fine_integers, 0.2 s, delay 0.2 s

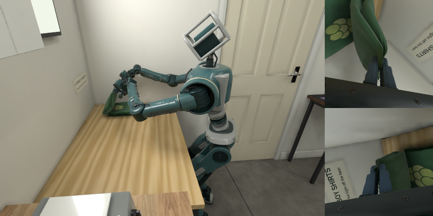R 746 -188 1004, 79 15 -60, -56 -26 -79, 5. L 682 -38 1007, 83 -33 -46, 55 28 79, 7. Base. Camera -32 1008 1458, 29 -85 -44, -95 -31 -2
74616,-18817,100380,-19192,13582,-8168,540,68228,-3778,100661,13941,15444,4429,678,0,0,0

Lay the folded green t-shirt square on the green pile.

73742,-19229,99619,-19178,13578,-8180,402,67275,-4167,99902,13948,15439,4453,562,-6,-4,2
